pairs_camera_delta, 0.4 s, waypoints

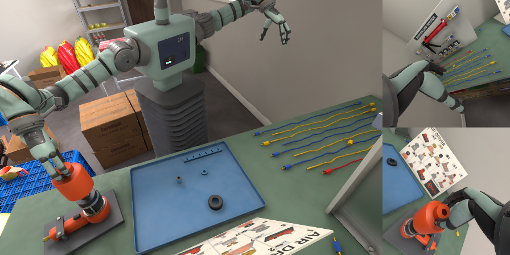R -323 104 472, 11 76 63, 55 48 -68, 32, tips 13 16 104, 20 61 105, 5 61 105. L 332 -356 762, 10 76 64, -67 -42 61, 81, tips 13 10 103, 18 -89 104, 3 -90 105. Base. Camera 609, -10 -76 -64

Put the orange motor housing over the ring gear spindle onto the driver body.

R: position x=-1 y=+39 z=+36 rotation rx=+0.3 ry=+0.0 rz=+0.5 grip=-15 thumb thumb_x=+1 thumb_y=+19 thumb_z=-4 index index_x=-1 index_y=-10 index_z=-2 middle middle_x=+0 middle_y=-10 middle_z=-3 | L: position x=+1 y=+0 z=+0 | base forward=+0 left=+0 turn_left=+0.0
